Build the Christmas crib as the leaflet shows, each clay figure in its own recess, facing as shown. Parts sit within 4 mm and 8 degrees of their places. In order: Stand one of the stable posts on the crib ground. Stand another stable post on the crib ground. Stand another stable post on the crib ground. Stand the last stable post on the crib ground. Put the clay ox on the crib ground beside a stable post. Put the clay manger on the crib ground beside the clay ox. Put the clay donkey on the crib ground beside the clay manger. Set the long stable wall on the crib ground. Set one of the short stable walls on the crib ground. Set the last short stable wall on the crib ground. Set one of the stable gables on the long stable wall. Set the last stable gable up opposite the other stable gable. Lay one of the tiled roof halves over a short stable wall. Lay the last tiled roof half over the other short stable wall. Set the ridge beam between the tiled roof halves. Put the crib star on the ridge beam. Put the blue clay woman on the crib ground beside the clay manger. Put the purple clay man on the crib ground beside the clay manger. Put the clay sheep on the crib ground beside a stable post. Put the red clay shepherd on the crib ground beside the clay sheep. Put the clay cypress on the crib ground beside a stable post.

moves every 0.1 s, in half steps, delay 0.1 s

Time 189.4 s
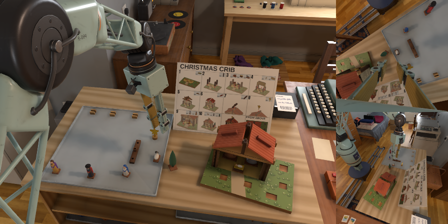C543 R483679426516599494426516565038e446543327

R435526509499462516500
R438530509500462514500
R441534510502462513500
R444540510502462513500
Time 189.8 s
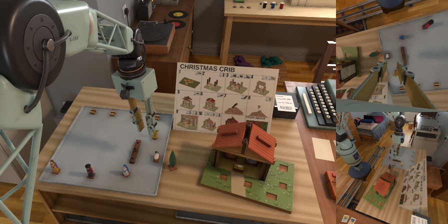C543 R471684427509600497411510545038e443544328

R447548508502462513500
R456556507504466512500
R467564506504474509500
R481564504502484506500
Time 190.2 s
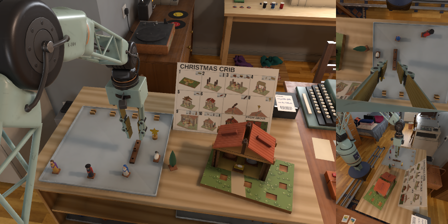C543 R461694429503600499402503521038e441546331

R491554501
R497534500501498502500
R499514498
R500504500501500502500
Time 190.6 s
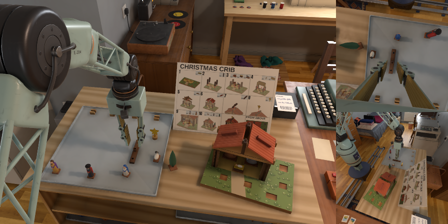C543 R459704429501600500401501516038e442550335

hold
hold
R500514500
R500530500
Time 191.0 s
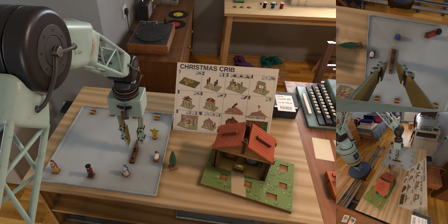C543 R459704429500600500401500516038e442550335

R500548500
R500550500501500502500
R500540500
R500528497
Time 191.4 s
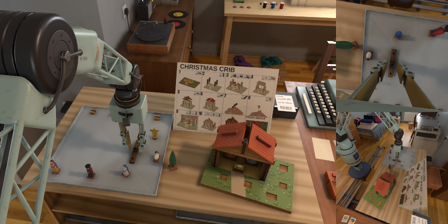C543 R459713429500600500401500516038e443554339

R500516500
R500508500
R500502500
R500500500502500499462
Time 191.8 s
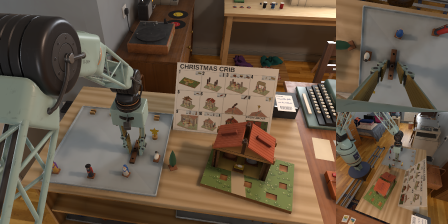C543 R459717429499600500401499516038e443556340

hold
R500500500500500500500
hold
R500500500
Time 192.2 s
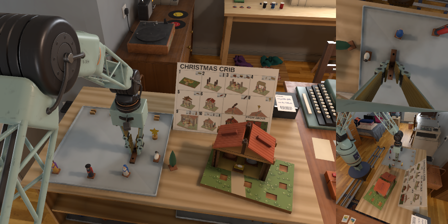C543 R459717429500600500401500516019e443556340

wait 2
R500492500
R500484500
R500472500
R500468500
